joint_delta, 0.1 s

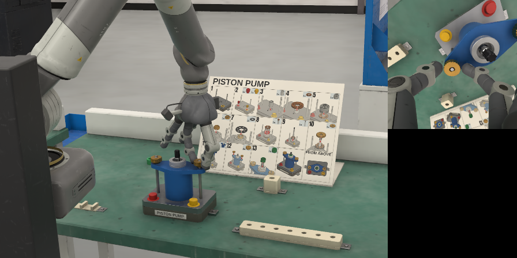R joints 80 33 53 121 -53 52 -63, 432 -259 154, 0 -1 -100, 67 74 0, 33, tips 0 -29 176, 30 125 157, 0 27 178, -30 124 157. Torso joints 842. Base. Camera -1073 -658 745, 92 25 -31, 25 -97 -4

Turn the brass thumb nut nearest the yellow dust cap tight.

R499500499500501500503493t500504500i500500500m500495500r500500500
